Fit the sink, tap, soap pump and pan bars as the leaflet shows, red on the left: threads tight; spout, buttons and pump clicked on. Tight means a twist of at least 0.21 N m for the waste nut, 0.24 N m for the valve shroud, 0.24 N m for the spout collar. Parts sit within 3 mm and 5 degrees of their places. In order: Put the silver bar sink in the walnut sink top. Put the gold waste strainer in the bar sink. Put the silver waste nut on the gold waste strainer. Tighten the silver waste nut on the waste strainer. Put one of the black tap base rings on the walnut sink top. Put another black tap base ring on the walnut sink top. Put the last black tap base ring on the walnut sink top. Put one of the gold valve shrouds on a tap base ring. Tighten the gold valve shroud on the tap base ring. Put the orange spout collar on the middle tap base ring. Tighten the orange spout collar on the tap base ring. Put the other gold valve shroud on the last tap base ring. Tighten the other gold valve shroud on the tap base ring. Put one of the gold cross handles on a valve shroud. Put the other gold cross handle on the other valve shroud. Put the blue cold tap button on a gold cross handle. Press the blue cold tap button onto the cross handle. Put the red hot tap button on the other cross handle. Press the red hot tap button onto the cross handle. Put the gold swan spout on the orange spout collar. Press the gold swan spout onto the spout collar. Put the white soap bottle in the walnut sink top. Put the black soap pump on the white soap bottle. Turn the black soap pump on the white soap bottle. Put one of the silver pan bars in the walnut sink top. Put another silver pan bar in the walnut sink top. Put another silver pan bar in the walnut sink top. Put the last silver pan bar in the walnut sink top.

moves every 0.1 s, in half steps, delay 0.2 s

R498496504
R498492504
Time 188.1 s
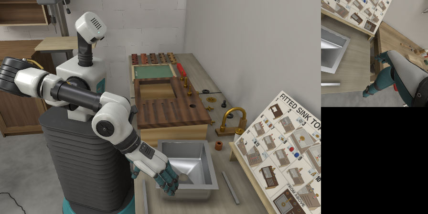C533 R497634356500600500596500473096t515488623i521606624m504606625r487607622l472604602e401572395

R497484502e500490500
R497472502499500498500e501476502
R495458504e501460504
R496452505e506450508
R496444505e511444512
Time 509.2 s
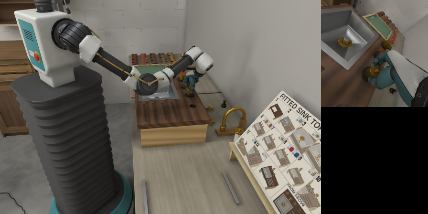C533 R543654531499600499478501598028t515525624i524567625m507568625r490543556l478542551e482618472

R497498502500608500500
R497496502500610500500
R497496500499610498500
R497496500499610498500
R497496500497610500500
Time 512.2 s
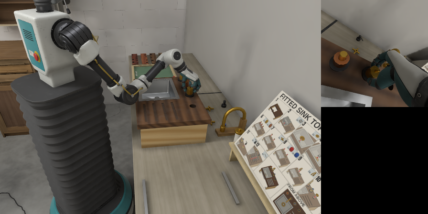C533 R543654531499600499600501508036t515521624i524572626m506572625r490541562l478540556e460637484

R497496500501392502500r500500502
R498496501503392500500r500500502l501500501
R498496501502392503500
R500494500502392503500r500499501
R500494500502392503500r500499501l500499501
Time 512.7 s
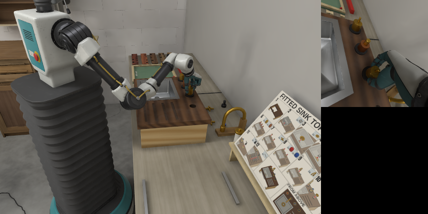C533 R543654531500600498553501585036t515521624i523572626m506572625r490541565l478540559e471629463

R500494500503390500500
R498496501503398500500
R496496501501432502500
R496494501500470500500
hold
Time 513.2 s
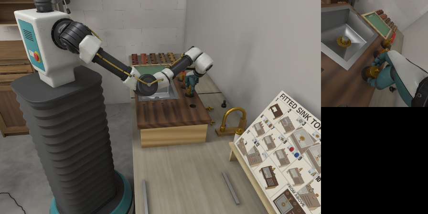C533 R543654531500600500466500594036t515521624i523572626m506572625r490540566l478539560e484616475

R496494498
R496496498500500500500
hold
hold
R496496501500502500500t500505500i500494500m500495500
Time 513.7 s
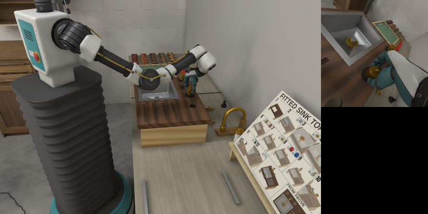C533 R543654531499600500454500589036t515521624i523572626m506572625r490540566l478539560e485614480

R496496501500506500500
R497496500500522500500t500501500i500494500m500495500
R497498500500540500500i500499500m500495500
R496498498499568498500i500499499m500498500
R496498498499592498500t501510498i499494498m500497498r500500499l501501499
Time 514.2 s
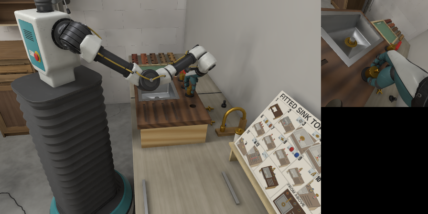C533 R543654531499600500459500591031t515522625i524568626m506568625r490540566l478539560e485615478

R496498498499606498500t502518496i499490498m500494497r500500497l501500497
R497496500500608500500t503523494i499488497m500490496l501500497
R496496501500608500500m500489496r500500497l501500497
R496496501499610498500i498488497r500500497l501501497
R496496501499610498500r500500497
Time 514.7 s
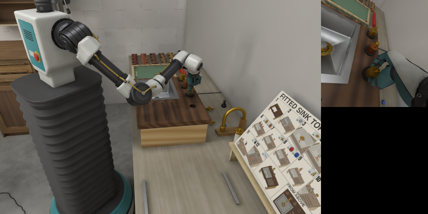C533 R543654531499600499522501597029t514524624i524567626m506568625r490540564l479539558e475625463

R496496501499610498500r500500497l500500498
R496496501499610498500t505521495r500501497l500500498
R496496501496610498500
R496496501496610501500r500501498l500501498
R497496502497612500500
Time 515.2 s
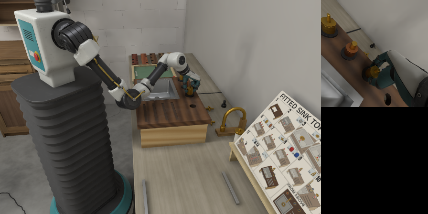C533 R543654531499600501595501532028t514524624i524567626m507568625r490540559l479540554e462636476

R497496502497612500500
R497496502497610500500t504521494r500501499l500501499
R497496502497608500500
R497494502497602500500
R497494502497568500500r499501499
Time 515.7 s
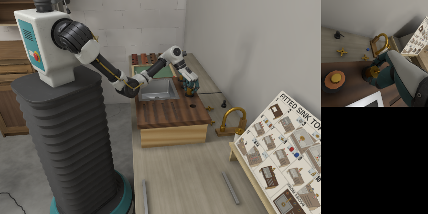C533 R543654530499600501583501444028t514524625i524567626m506567625r490541557l478541552e460632500

R497494502498532501500
hold
hold
R497496502498498501500t504516496i498491497m499492497
R497496502500494500500t501506499i499497499m500497499
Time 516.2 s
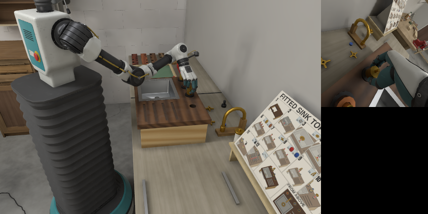C533 R543654531499600500546500411028t514524624i524567626m506567625r490542556l478541551e465623510

R497496502500478500500t500499500i500501500m500501500
R496496501500460500500t500497500i500503500m501503500
R496496501500432500500t500495500i500504500m500504500
R497498500501408502500t500496500
R497496500501394502500t500499500
